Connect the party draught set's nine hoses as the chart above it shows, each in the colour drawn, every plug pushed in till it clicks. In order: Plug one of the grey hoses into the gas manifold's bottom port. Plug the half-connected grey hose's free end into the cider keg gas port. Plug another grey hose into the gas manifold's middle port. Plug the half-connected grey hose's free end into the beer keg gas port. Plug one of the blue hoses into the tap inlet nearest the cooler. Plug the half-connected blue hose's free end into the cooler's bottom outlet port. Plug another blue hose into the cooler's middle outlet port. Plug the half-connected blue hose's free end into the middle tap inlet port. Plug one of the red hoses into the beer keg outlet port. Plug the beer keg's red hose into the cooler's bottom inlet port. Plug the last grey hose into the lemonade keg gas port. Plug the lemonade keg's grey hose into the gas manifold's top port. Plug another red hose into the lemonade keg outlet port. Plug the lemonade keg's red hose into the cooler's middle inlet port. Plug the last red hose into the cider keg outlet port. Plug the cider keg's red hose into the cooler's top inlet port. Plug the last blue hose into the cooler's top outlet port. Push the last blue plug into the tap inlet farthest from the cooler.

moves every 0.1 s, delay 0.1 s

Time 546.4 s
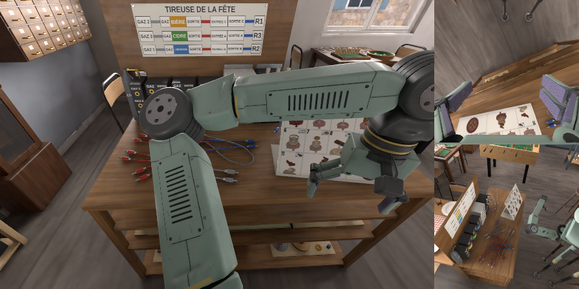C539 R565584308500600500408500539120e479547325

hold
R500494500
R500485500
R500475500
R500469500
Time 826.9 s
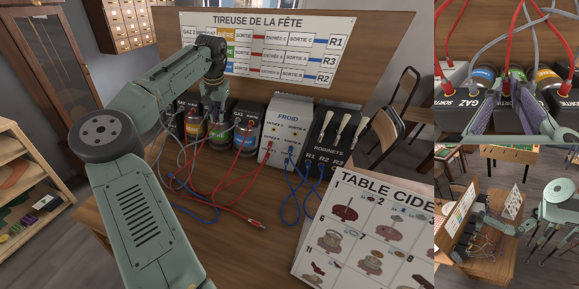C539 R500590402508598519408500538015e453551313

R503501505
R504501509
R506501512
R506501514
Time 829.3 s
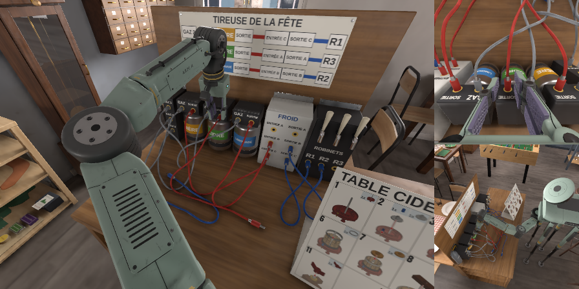C539 R500583397509598519410500544030e450548310

R506504438500528499500e463507467
R511514438499533499500e467516472
R517522439499537499500e472524479
R520526443499539500500e479527486
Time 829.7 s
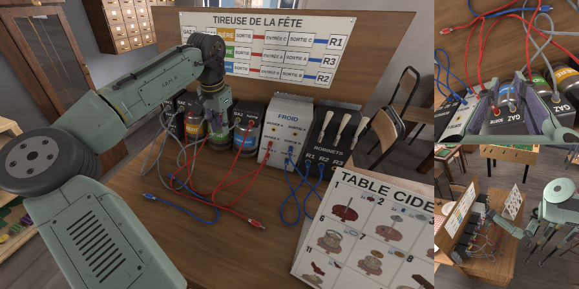C539 R503588371517597515438499578030e436554297

R523529448499539500500e485529493
R526533449498540499500e490529498
R527535452498540499500e494531503
R527537452499540499500e498531506
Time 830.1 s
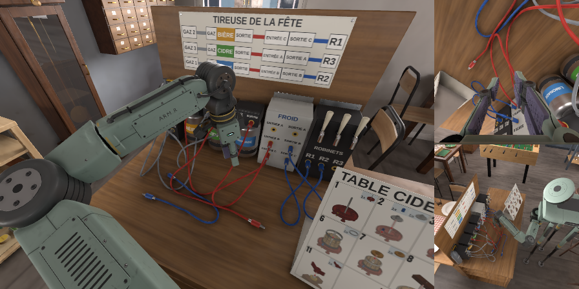C539 R513601350522598503489499599030e431565295

R526538453499538499500e500530507
R524539454499536500500e501530508
R521538458499531500500e504528509
R516535466499525499500e502523505
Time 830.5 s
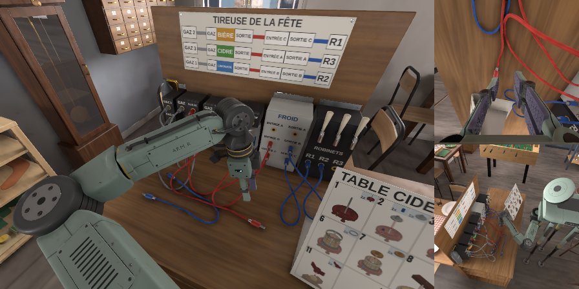C539 R523616332520598492538500593030e431577298

R509529479499515499500e501518503
R504521490500507500500
R501512497
hold
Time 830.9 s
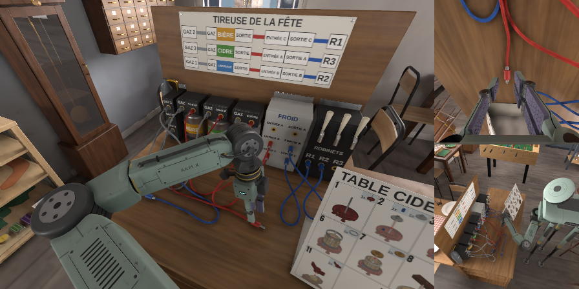C539 R525625326519598489551500586030e432583299

hold
hold
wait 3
R500508501500499500500
R500516502500499501500
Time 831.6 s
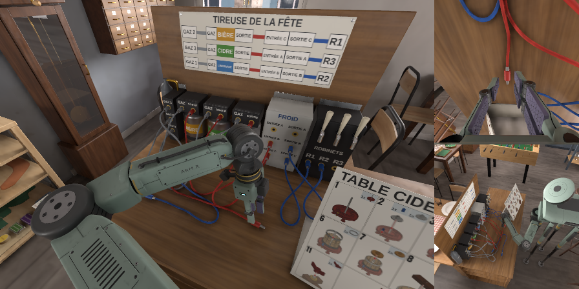C539 R525626326519598489550500586030e432583299

R500522501
R500521501501499501500
R500516500
R500510500
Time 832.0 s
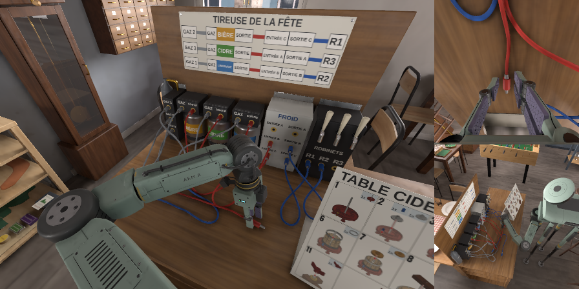C539 R525635327518598490549500587030e432587298

hold
hold
hold
R500500500500500500470
hold
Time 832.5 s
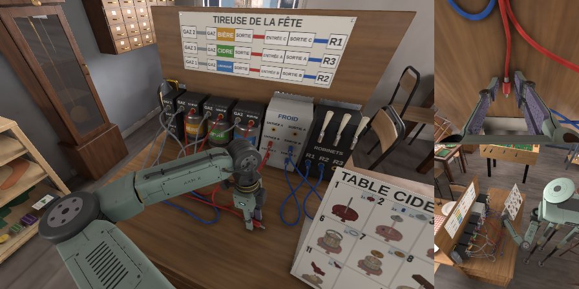C539 R525636327518598490549500587030e431588298

hold
hold
hold
hold
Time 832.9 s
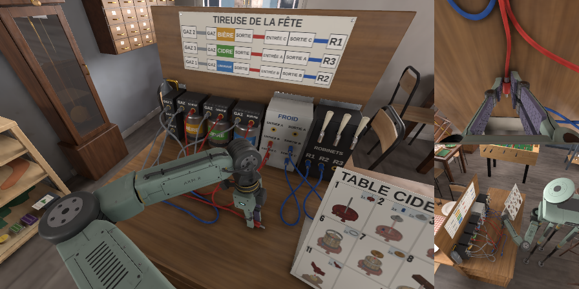C539 R525636327518598490549500587015e432588298

hold
hold
hold
hold
R500487501e501490502
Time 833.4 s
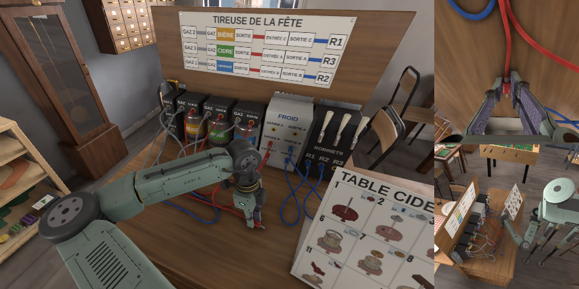C539 R525636327518598490549500587015e432588298

R501472503500497500500e501481503
R504460513500485500500
R508457525500473500500
R511461534499463500500e512469513
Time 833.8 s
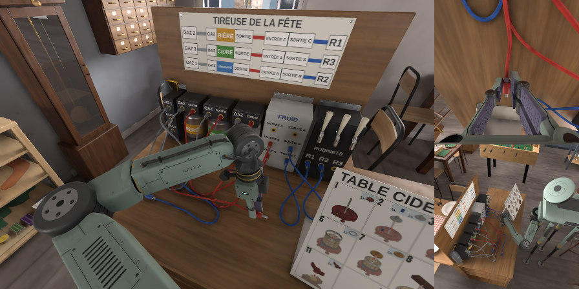C539 R527622332520598494531500595015e433579301

R513465539499458500500e514465513
R514468540500456500500e517464513
R515468541501455500500e520463513
R515467541501455500500e523462513
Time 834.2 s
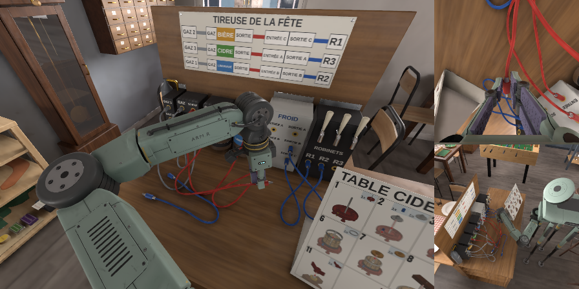C539 R533608348520598505471501596015e440564306

R516468541501455500500e527462513
R516469541501456500500e532464514
R517470543501456500500e536478521
R517478542501465500500e536489523
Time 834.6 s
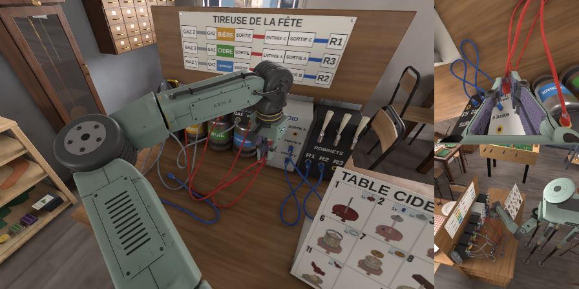C539 R539594365513598516420501560015e453551313

R516488538501475500500
R512498531501485501500
R508503521
R504505511
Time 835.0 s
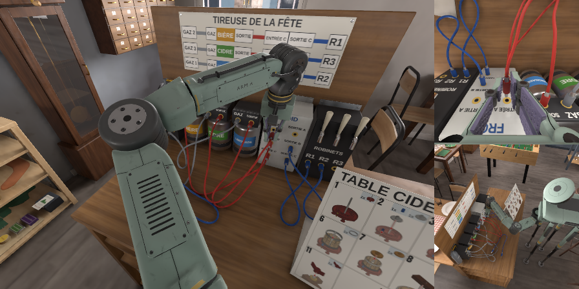C539 R545592378508598519408500538015e464549320

hold
R500501500
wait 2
R500500500
hold
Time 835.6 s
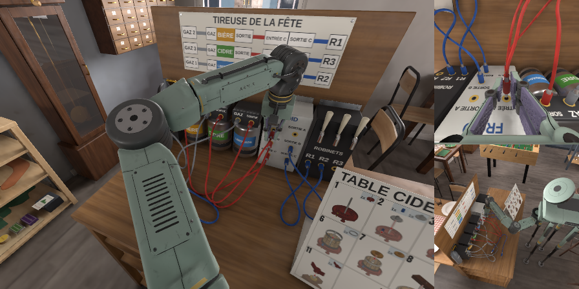C539 R545593379508598519408500539015e465550320

hold
R501500502500499500500
R502499503
R502499505500499500500
R502500506
R503500507
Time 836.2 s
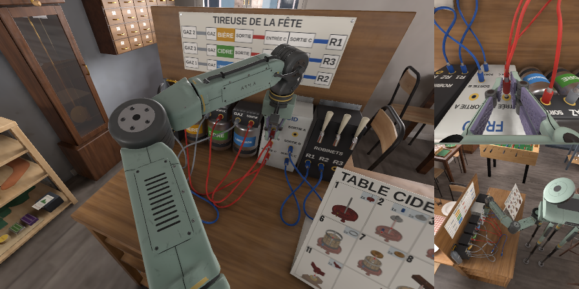C539 R546592380508598519407500538015e466550321

R503500506
R502500505
hold
hold
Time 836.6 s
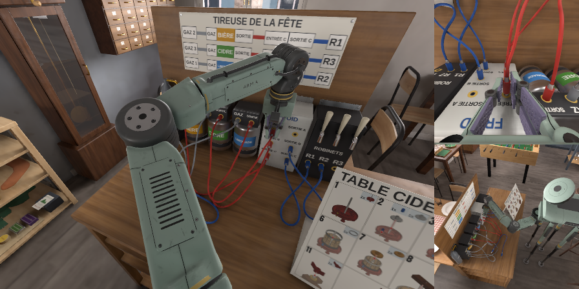C539 R547592382507598519407500538015e468550322

hold
R502500505
R504500509
R505500512
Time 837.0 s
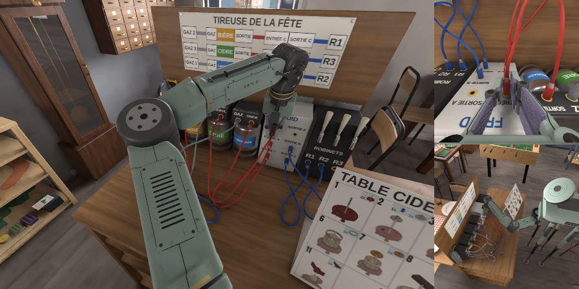C539 R547592383507598518407500538015e469551323

R506501514e508499503
R505501512e505498501
R504500509
R501500504
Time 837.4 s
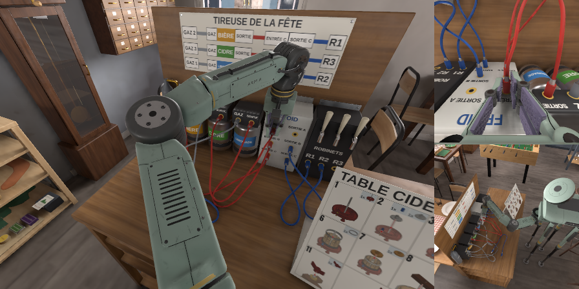C539 R548592384506598517407499538015e472550324

R500500499
R499500498
hold
hold
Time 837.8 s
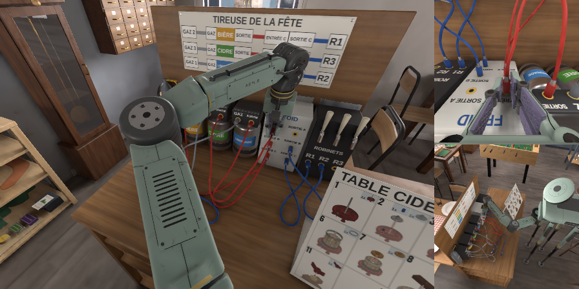C539 R547592384508598519407500538015e469550322

R500500499500500500515
hold
hold
hold
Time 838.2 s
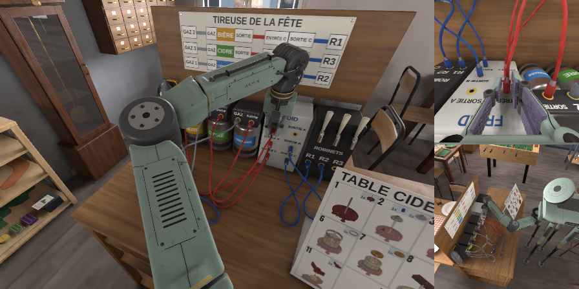C539 R547592383508598520407500538026e469550322

hold
hold
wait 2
R493492491
R484485482500498499500
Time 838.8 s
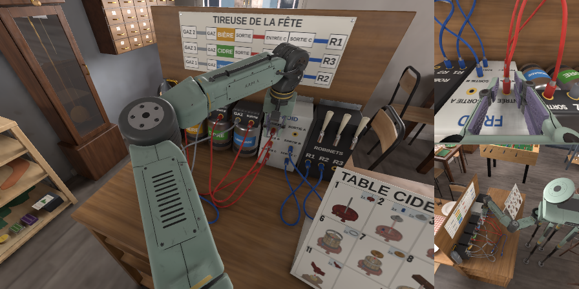C539 R546591382508598519407500538030e468550321

R469478477500490499500e472500485
R456477477499482499500
R446482480499474498500
R440489483499469498500
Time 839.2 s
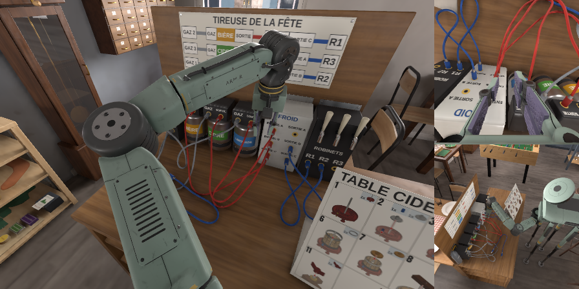C539 R530583373505598521401502516030e454549313

R439500487499465497500e464495465
R440510490499464497500e466498464
R441519492500464498500e469502466
R442525494500464498500e472505468
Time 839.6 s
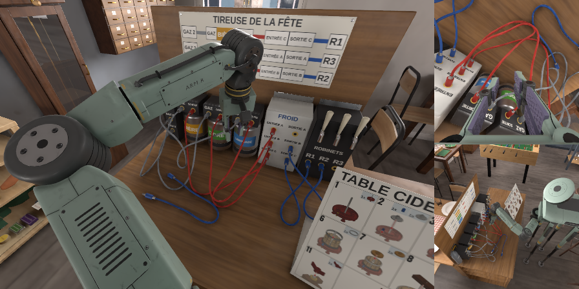C539 R506586369499597522406506467030e440548298

R443530496501466498500
R444533497501467499500
R445535498501470499500e480512475
R448537500501474499500e483512477
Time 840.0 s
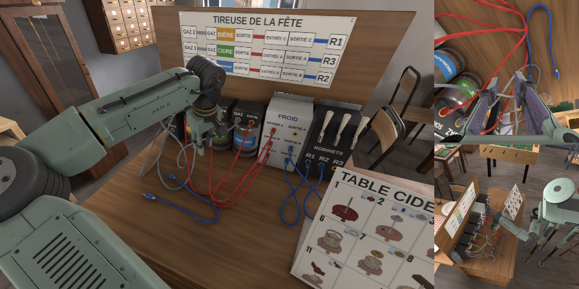C539 R482599368491597521431509428030e430552287

R450541501501481499500
R454543503500489499500
R461543505500498500500
R470538507499504500500e492520493
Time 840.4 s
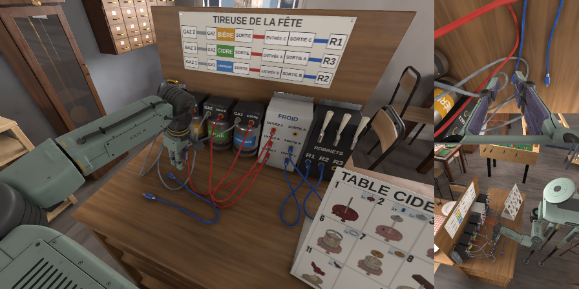C539 R464616369489597520446511417030e424562280

R480530506
R488519504500502500500
R494509502
hold
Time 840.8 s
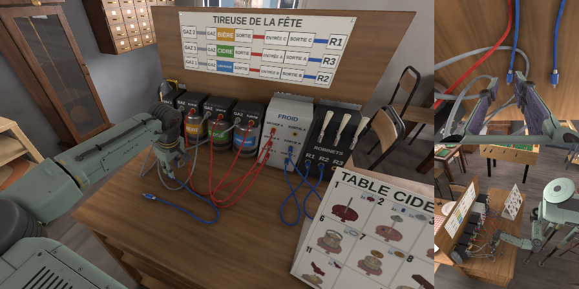C539 R457625371490598520443510419030e422567279

hold
hold
hold
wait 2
R500503500498503497500
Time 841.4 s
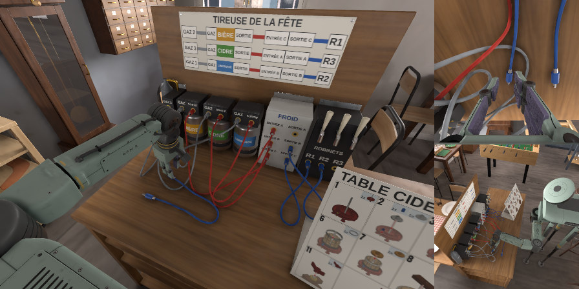C539 R457625371490597520443510419030e422567279

R500506499495506494500
R500511499495507493500
R500515499496505494500
R500518499497503497500
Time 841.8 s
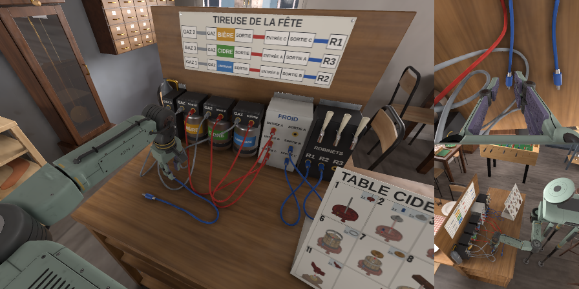C539 R457629371499599514437511423030e421572279

R500517499
R500513500
R499509500
R498505502
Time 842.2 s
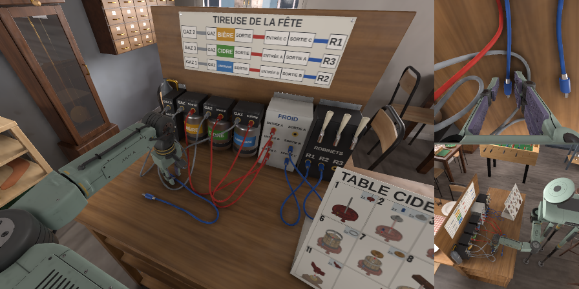C539 R457635371500599513436510424030e421575280

R496502503e501498502
R497501503
hold
R500500500
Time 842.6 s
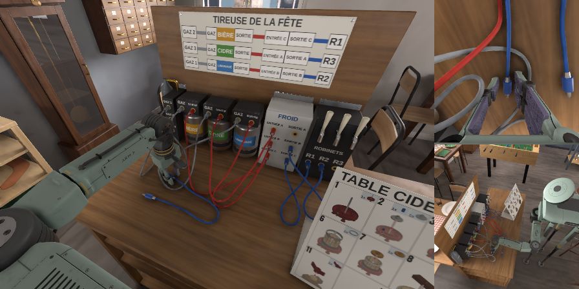C539 R456636371500599513436510424030e422575280

hold
R500499500500500500470
hold
R500500500
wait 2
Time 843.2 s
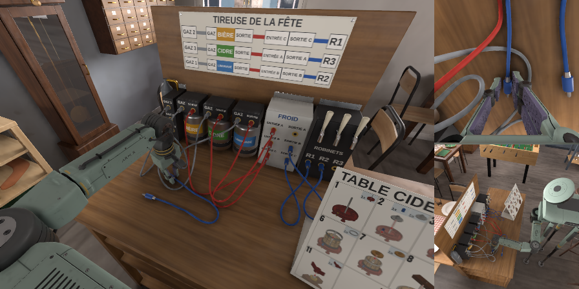C539 R456636371500599513436510424016e421574280

hold
hold
hold
hold
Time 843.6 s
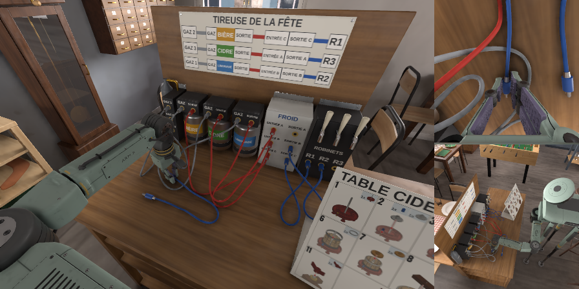C539 R456636371500599513436510424015e421575280

hold
R501498497500499501500
R502495494501498502500
R504489486501497505500
R507484480501496507500
R512482477501498506500
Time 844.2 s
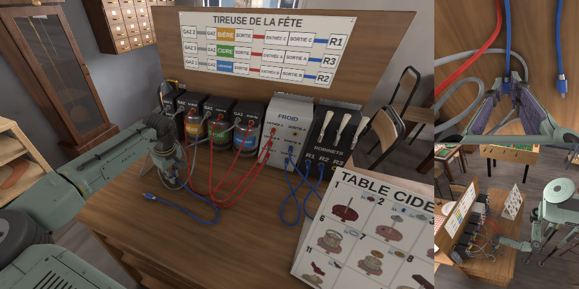C539 R457633367495599514438508422015e421570277

R516482477500502504500e499483490
R520482479500505502500e500484492
R523481479500507501500e500486492
R524480478500508501500e501487493
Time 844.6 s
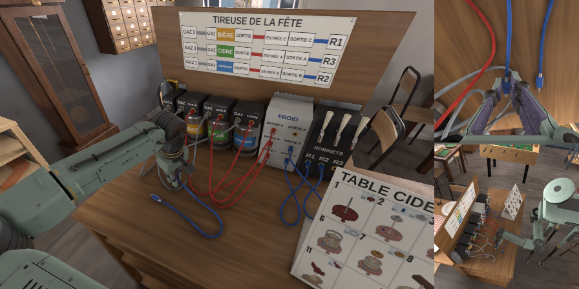C539 R464625358490598516435506424015e420564273

R526478477500508503500
R531474474501508505500
R537471472501509506500
R542470473501513505500e510475506
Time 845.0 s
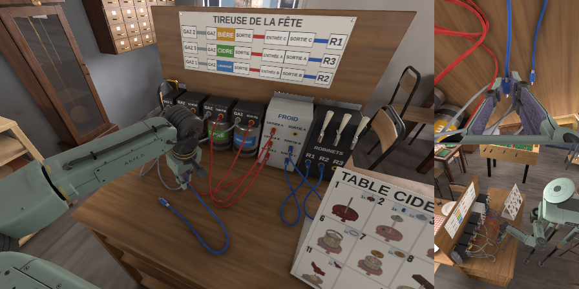C539 R476615348486597519427503432015e422557272

R548469475501517504500e512475511
R552470478500521502500e511482516
R552471479499522500500e513487520
R545475481499519499500e512489518
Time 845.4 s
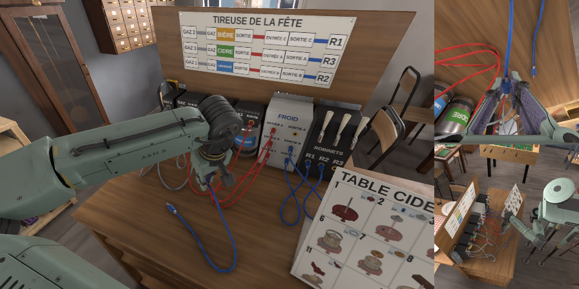C539 R496603338487596524412500453015e427548278

R538478483500516499500e511490515
R533482488500515499500
R533485494499515499500
R544483498498515499500e522504542
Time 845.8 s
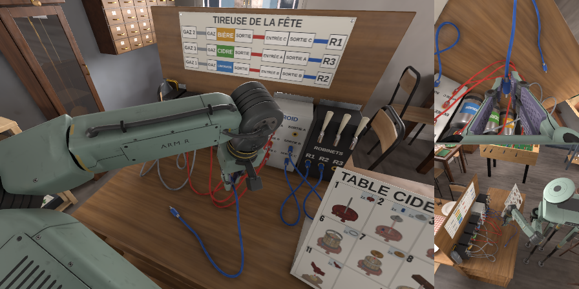C539 R511594331493596527403500475015e432545285

R555481502498517500500e534499551
R564484515498523500500
R566488531498529500500
R560496545497529499500
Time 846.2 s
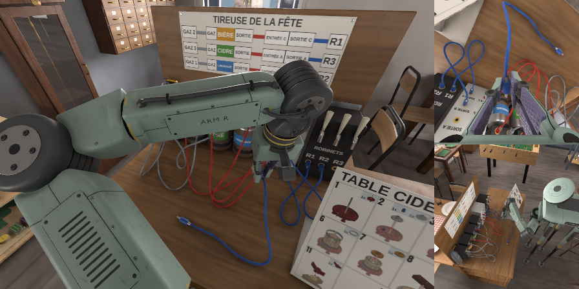C539 R534587335500597525400499503015e449544306

R549503552498525499500e542513539
R539508554499518499500e537513531
R533509554500513500500e536511526
R527511549500507500500e532510521
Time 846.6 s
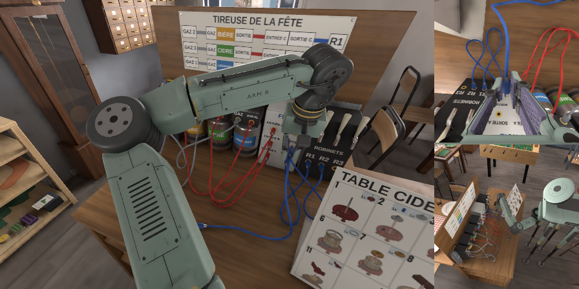C539 R554588355507598519406500534015e467549321

R520511540501503499500e525509515
R512509529e515507509
R507507521
R503504511501500500500
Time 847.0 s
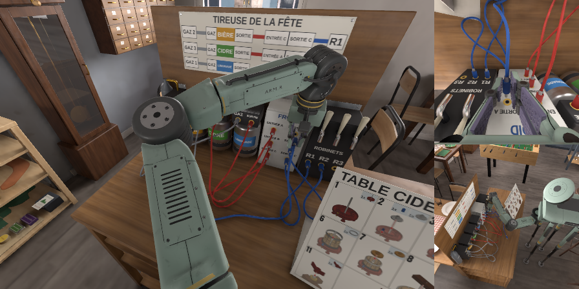C539 R562592370508598518408501539015e475552326

hold
R499500501
hold
hold
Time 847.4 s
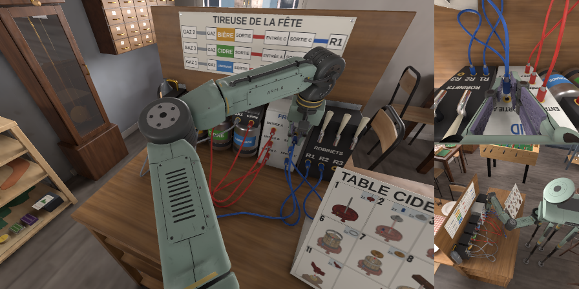C539 R562593371508598519408500539015e476552326

hold
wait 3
R501500503
R502500505500499500500
R503500506
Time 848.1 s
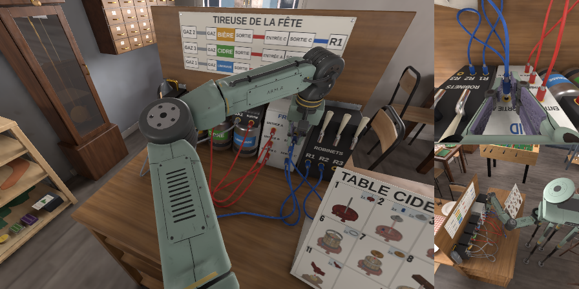C539 R562593372508598519408500539015e476552326

R503500506
R503500506
R502500506
R502500505
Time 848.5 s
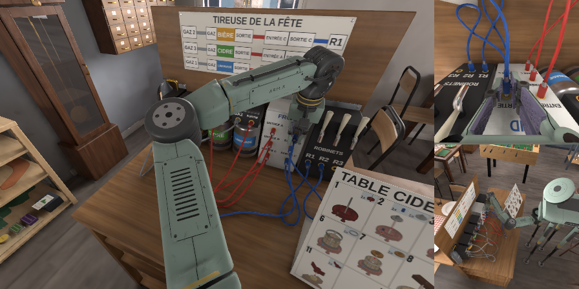C539 R564593375508598519408500538015e479553327

hold
hold
hold
hold
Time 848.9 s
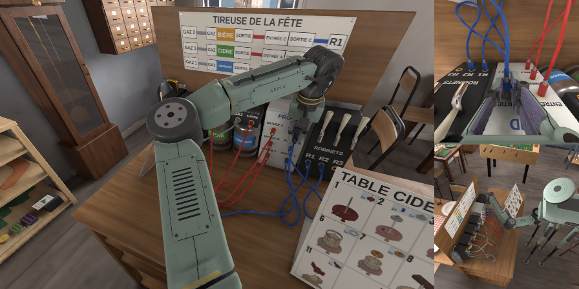C539 R564593375508598519408500538015e479553327

R502500505
R504500509
R505500512
R506500514
hold
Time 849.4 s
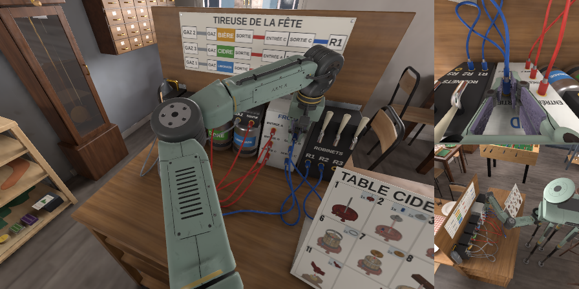C539 R565593377507598518408500538015e482553329

hold
R502500504
R500500500e492496496
R499500499
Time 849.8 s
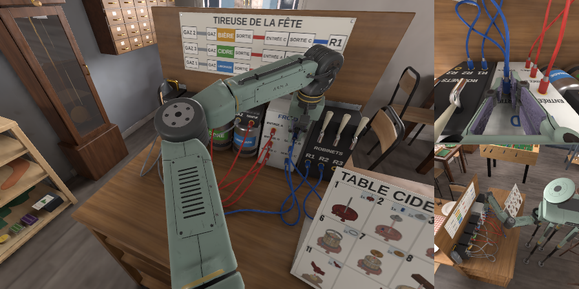C539 R565593377507598518408500538015e481553328

hold
hold
hold
hold
R500500499500500500515
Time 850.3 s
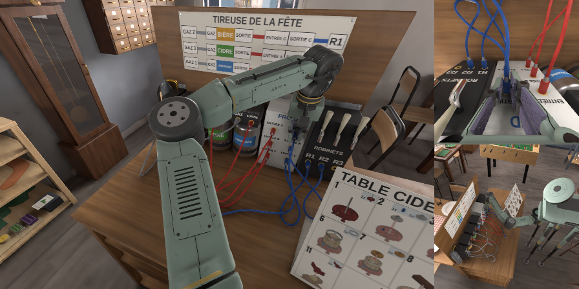C539 R564593377508598519408500538015e480552327

hold
hold
hold
hold
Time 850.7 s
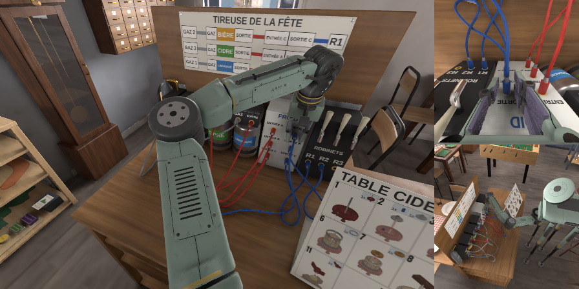C539 R565593377508598519408500538030e480552327

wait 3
R497488494500499500500
R492478487500497500500
R480478478500486500500
R469488471500474500500e473482482
